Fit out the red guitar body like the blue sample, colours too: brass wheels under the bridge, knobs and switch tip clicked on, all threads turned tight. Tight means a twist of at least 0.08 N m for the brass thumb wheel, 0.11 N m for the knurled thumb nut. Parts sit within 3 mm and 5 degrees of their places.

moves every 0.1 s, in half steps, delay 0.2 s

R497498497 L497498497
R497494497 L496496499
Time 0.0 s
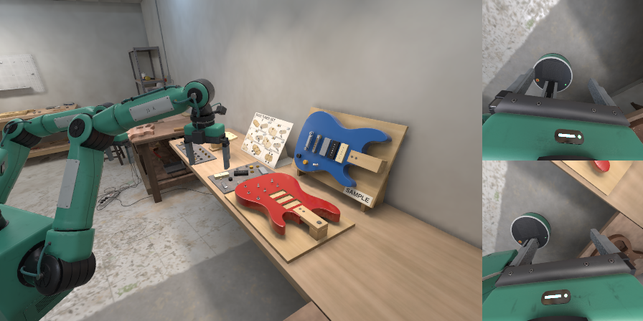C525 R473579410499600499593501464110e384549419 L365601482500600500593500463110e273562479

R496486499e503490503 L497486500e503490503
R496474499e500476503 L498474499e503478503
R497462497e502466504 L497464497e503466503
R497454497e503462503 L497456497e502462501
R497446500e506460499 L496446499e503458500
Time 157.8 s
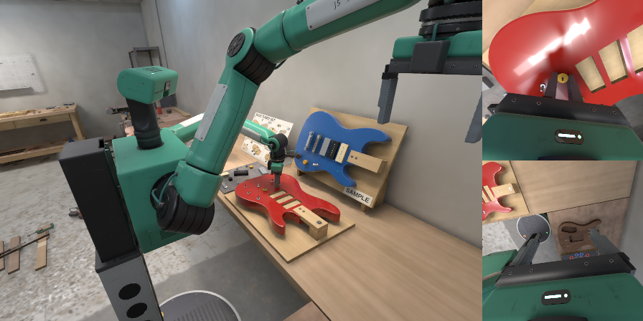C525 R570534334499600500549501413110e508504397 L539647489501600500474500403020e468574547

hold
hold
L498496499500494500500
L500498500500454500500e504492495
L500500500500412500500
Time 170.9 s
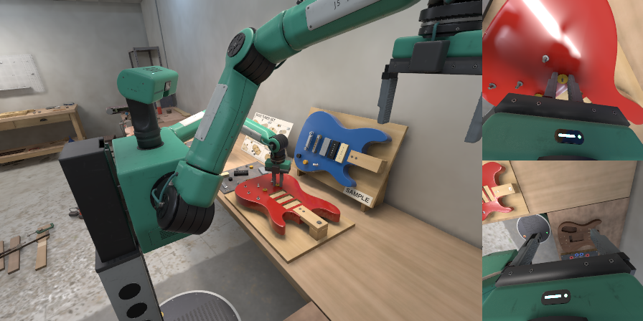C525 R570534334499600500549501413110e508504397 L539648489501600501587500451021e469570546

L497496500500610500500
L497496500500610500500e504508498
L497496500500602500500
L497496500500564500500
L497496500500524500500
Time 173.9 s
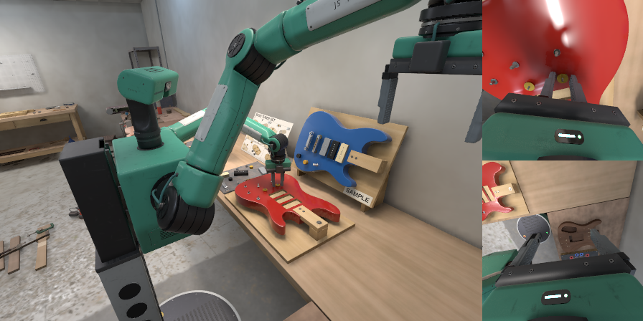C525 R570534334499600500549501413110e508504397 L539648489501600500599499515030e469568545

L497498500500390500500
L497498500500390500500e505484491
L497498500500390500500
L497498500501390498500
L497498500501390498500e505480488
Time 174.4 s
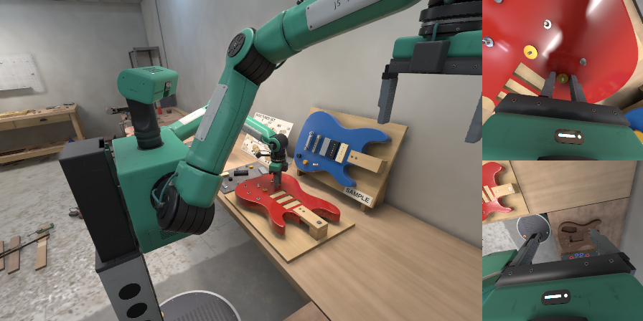C525 R570534334499600500549501413110e508504397 L539648489500600500538500592030e469564544

L497498500500390500500
L498498499500390500500
L497498500500416500500
L497498500500458500500
hold
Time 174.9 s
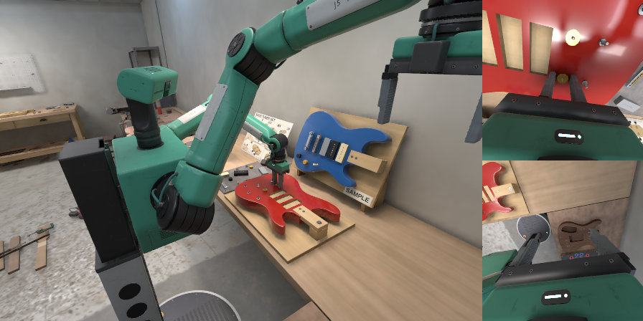C525 R570534334499600500549501413110e508504397 L539648489501600500442500581030e470558541

hold
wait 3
L498500499
hold
hold
hold
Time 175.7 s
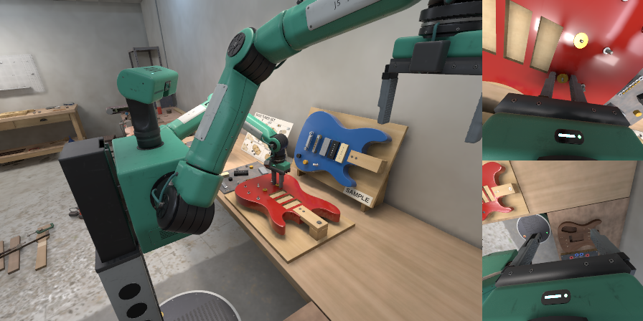C525 R570534334499600500549501413110e508504397 L539648489500600500434500575030e470557541

L497498500500500500470
hold
hold
hold
L497498500500526500500
L499498502498570499500e502514504
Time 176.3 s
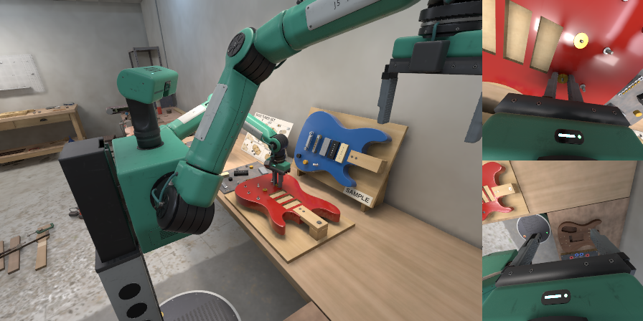C525 R570534334499600500549501413110e508504397 L539648489500600500434500575021e470558541

L499498502498600499500
L499498502498610499500
L499498502498610499500
L499498502498610499500
L497498500500610500500e501518506
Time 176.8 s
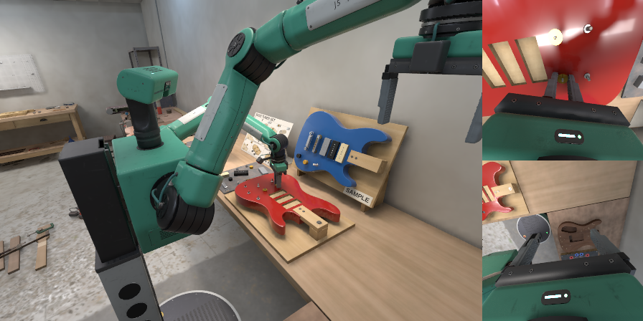C525 R570534334499600500549501413110e508504397 L539648489500600500493500600021e470561542

L498498499500612500500
L498498499500612500500
L497498500499612502500e502520504
L497498500499610502500
L497498500500610500500
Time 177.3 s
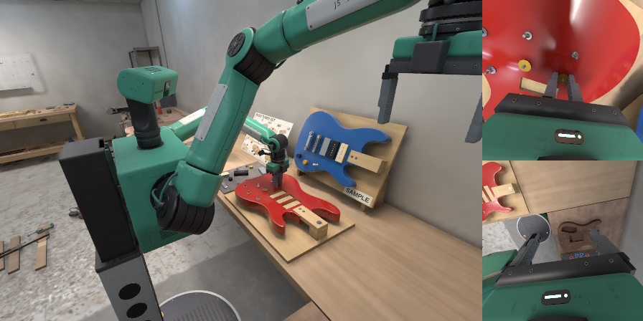C525 R570534334499600500549501413110e508504397 L539648489501600501583499556021e469566545

L497498500500612500500e500512503
L497498500499612502500
L497498500500612500500
L497498500500612500500
L497498500502588501500
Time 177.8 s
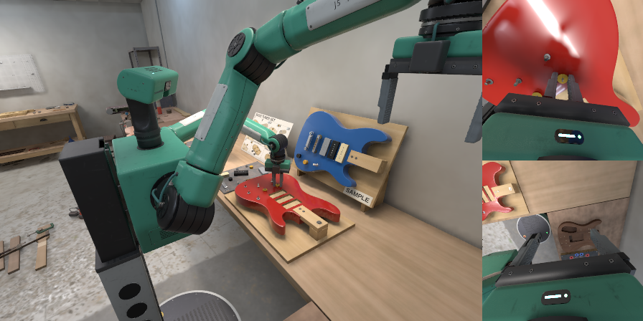C525 R570534334499600500549501413110e508504397 L539648489501600500591499458021e469569546

L497498500502542501500
L497498500500512500500
hold
hold
L497498500500548500500e501500498
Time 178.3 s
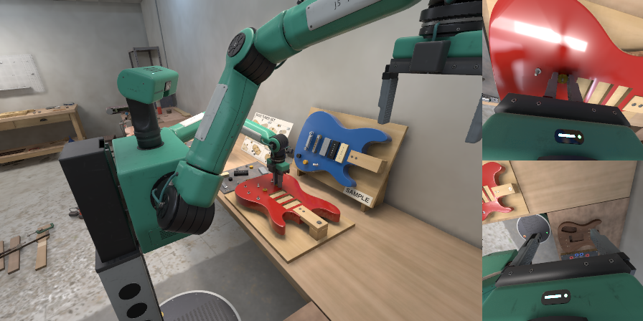C525 R570534334499600500549501413110e508504397 L539648489501600500552500414020e469572547

L497498500500590500500
L497498500500606500500
L497498500500600500500
L497500500500564500500
L497500500500524500500
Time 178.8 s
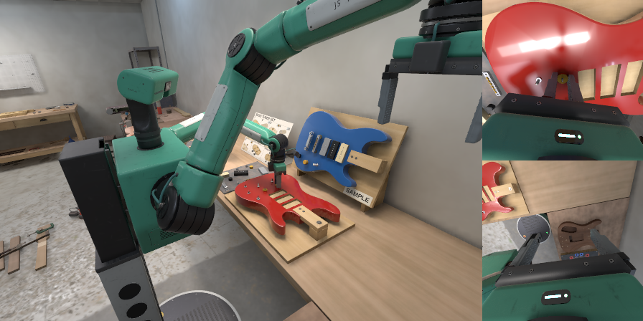C525 R570534334499600500549501413110e508504397 L539648489501600500503500400021e468573547

hold
hold
L497498500500502500510
hold
hold
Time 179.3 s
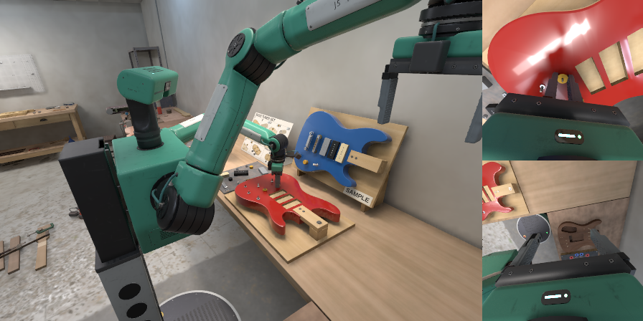C525 R570534334499600500549501413110e508504397 L539648489501600500476500403020e468574547

hold
hold
hold
L497486500500500500505
L497470500
L493460505500498500500e493476502
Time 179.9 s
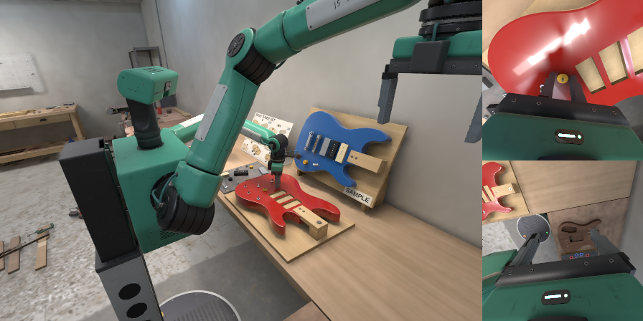C525 R570534334499600500549501413110e508504397 L539648489500600500475500403030e468574547

L483460512500492500500
L466468526501482498500
L451478540500472500500
L436488556500464500500
L424494564500458500500
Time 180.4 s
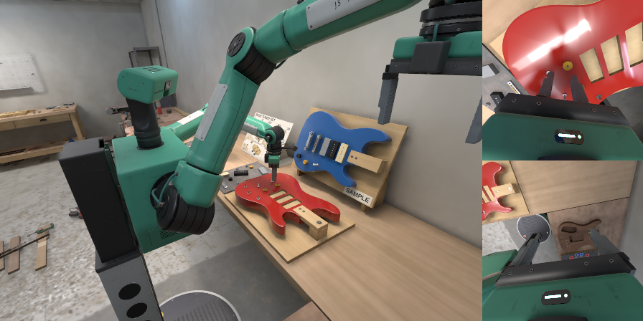C525 R570534334499600500549501413110e508504397 L534639493501600501484501401035e464569550

L418498567500456500500e412494550
L418498567500456500500e408496546
L420498566500454500500e407500540
L418500567499454502500e407506534
L421498567499456502500e402508531
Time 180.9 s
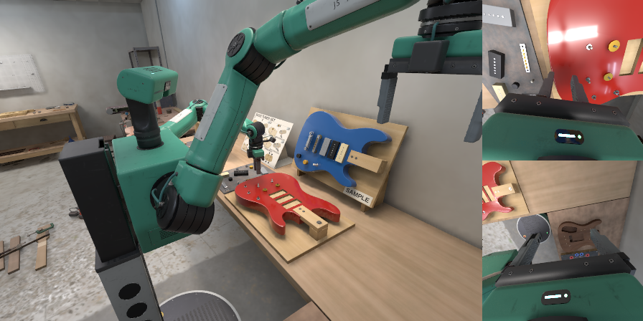C525 R570534334499600500549501413110e508504397 L514638510502600500524500403035e442567563

L420502566502456501500e400512527
L420506566502454501500e400518521
L421512564500454500500e400520514
L426520561499458502500
L434526555500462500500
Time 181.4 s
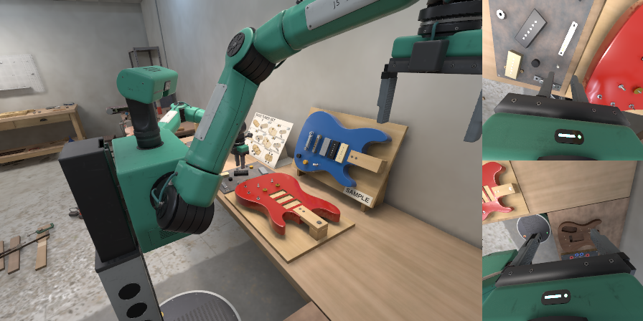C525 R570534334499600500549501413110e508504397 L493639529501600500562499422035e414570572

L447534542502468501500
L464540528502474501500
L481542513500484500500
L492538504500494500500
L498528499
